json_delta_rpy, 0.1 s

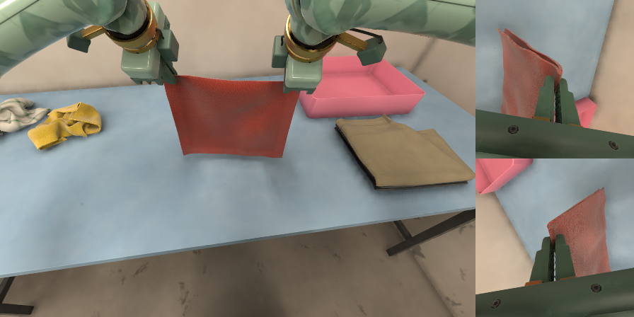R 550 -107 281, 57 -7 -82, -81 7 -58, 4. L 574 139 282, 57 -5 -82, 82 -8 57, 4. Base. Head 0 50. Camera 178 -1 486, 64 0 -77, 0 -100 0

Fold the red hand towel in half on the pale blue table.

{"right": {"grip": 0.00}, "left": {"grip": 0.00}, "base": {"forward": -7.0, "left": 21.7, "turn_left": -2.6}}
